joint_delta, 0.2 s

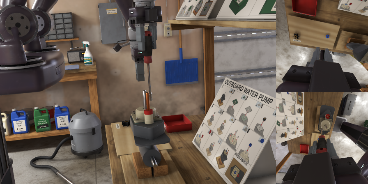R joints -17 15 18 96 0 52 86, 433 -73 434, -1 0 -100, -93 -37 1, 31. L joints -1 31 21 103 0 25 1, 438 184 283, 0 0 -100, 1 -100 0, 19. Torso joints 988. Base. Camera 267 -1110 533, 12 97 -23, 99 -14 -7

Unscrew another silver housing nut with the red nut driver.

R501511503492497494791490 B500500500
